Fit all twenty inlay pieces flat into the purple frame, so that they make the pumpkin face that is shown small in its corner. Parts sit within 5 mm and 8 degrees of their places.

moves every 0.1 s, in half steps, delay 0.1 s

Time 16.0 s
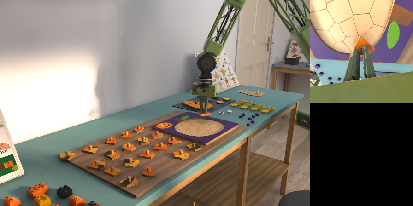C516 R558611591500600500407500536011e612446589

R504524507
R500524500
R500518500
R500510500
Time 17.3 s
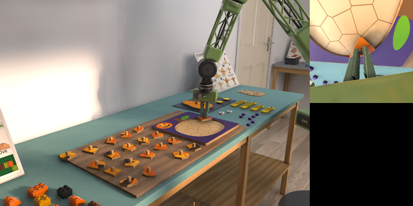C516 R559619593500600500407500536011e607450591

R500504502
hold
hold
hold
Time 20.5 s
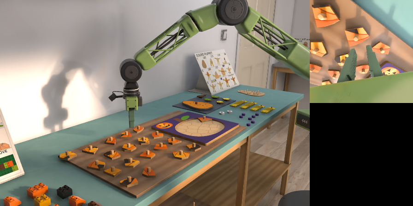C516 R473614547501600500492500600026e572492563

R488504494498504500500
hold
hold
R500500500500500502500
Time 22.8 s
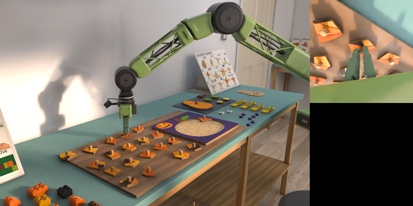C516 R469621545500600500496500600011e568499562

R500474500
R507460503500496500500
R516456509500488500500
R540466524500474500500
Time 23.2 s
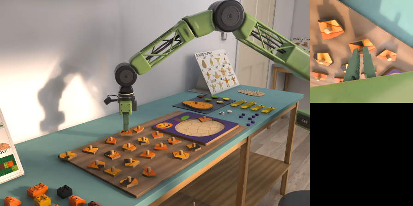C516 R470616545500600500495500600011e569496562

R564482539500460500500
R583492549500448500500
R592496553500442500500
R597500556502438498500
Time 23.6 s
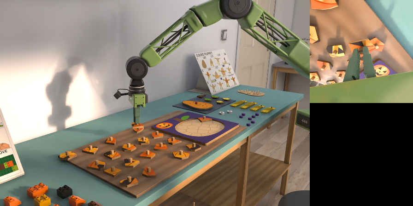C516 R482611553499600500467500594011e578483567

R597500556502438498500
R597498556500438498500
R597498556500438500500
R597500556500438500500
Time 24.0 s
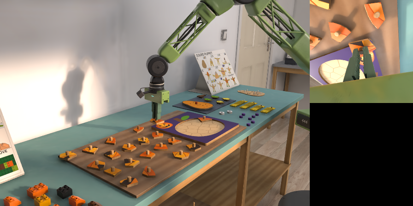C516 R504611565500600500428500569011e588469574

R597498558502438498500
R597500558502438498500
R597500556500438498500
R594498554500440498500
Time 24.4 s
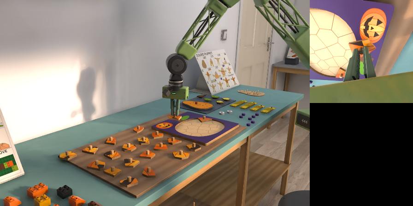C516 R525611578500600500404500528011e598458581

R588500552502444500500
R571502539502456500500
R549506528500468498500
R526516515500482498500
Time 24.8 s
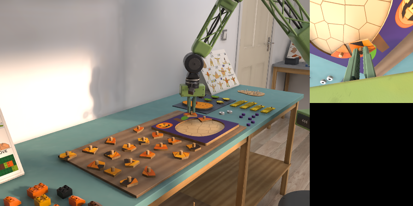C516 R544611588499600500401499488011e606451588

R508524506
R500526500
R500518500
hold
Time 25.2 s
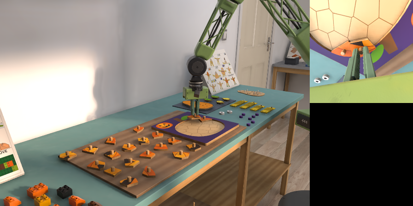C516 R547616590500600499402500480011e605452589

R500504500
hold
hold
hold
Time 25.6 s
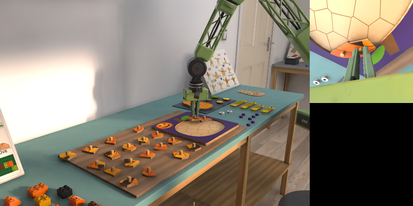C516 R547617590500600500402500480011e604453589

R500504500
R500508500
R500510502
R500508502
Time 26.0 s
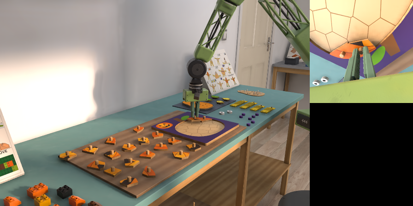C516 R547618590500600500402500480011e603454589

R500508502
R501506504
R501504504
R500502502
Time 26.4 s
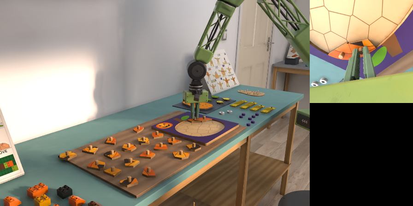C516 R547620591500600500402500480011e602454590

hold
hold
R500502502500500500515
hold
hold
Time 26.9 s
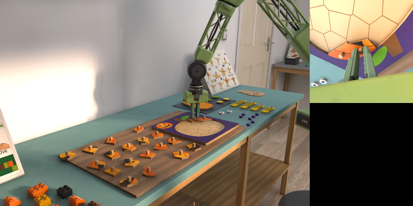C516 R547620591500600499402500480018e602454590

hold
R500492498
R500482498
R496474493
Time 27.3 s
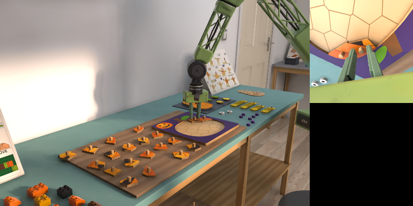C516 R547619591500600500402500480026e602454590

R492472483
R483478461
R473490434500502500500
R463498412500504500500
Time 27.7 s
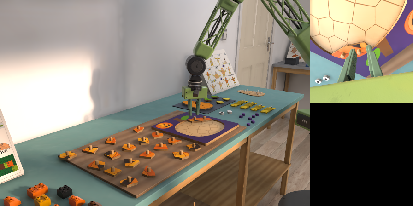C516 R545613585500600500402500480026e605452587

R459500403
R456500397500502500500
R456502397500504500500
R456500397
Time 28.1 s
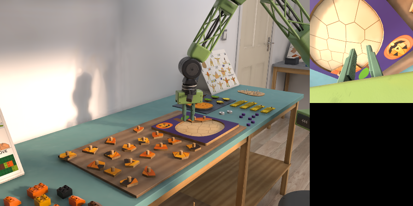C516 R536614563501600500402501483026e602455574

R456500397498504500500
R456502397
R456500397500504500500
R456502397
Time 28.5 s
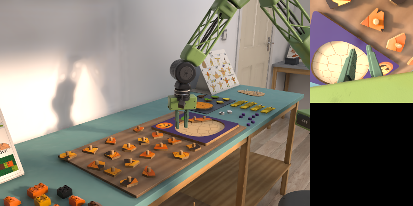C516 R525613538501600500401501486026e597462556

R456502397500502502500
R456500397498504502500
R456500397
R456500397500502500500
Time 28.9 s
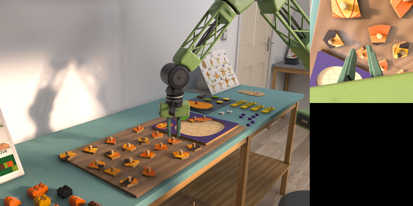C516 R515614515500600500401500488026e593470543

R456500397500504500500
R458502397
R456502397498504502500
R456502397
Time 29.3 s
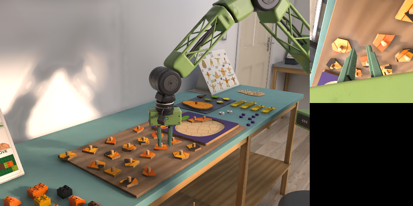C516 R507614495501600501400501490026e590478533

R456500397498502500500
R457502403500504500500
R464504414
R474504438498502502500
